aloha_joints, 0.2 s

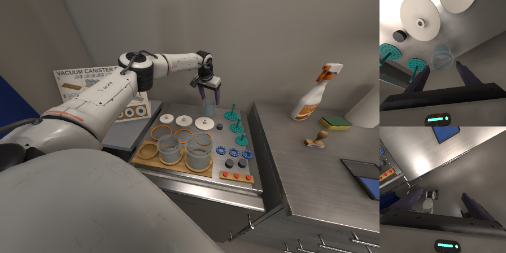R joints -22 132 35 107 -51 84 -138, 400 -300 245, 0 0 -100, -11 -99 0, 128. L joints 97 34 -109 42 -78 61 9, 720 388 95, 41 1 -91, -2 100 0, 86. Torso joints 353. Base. Head 40 42. Camera 134 54 479, 57 48 -67, 64 -76 0
[1.696, 0.594, -1.903, 0.730, -1.364, 1.062, 0.149, 0.67, -0.384, 2.309, 0.602, 1.863, -0.896, 1.464, -2.412, 1.00, 0.353, 0.000, 0.000, 0.000, 0.701, 0.733]

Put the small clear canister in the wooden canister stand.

[1.674, 0.594, -1.903, 0.732, -1.367, 1.040, 0.152, 0.67, -0.384, 2.309, 0.602, 1.864, -0.896, 1.464, -2.412, 1.00, 0.353, 0.000, 0.000, 0.000, 0.699, 0.733]
